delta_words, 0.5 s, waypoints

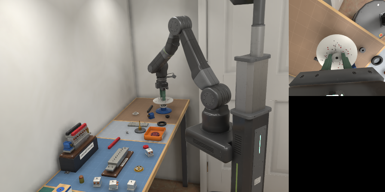R 85 589 1749, 0 100 0, 28 0 -96, 31. Camera 688, -2 31 95, 100 7 0

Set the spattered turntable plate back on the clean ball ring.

R down 10 away 1 close 30
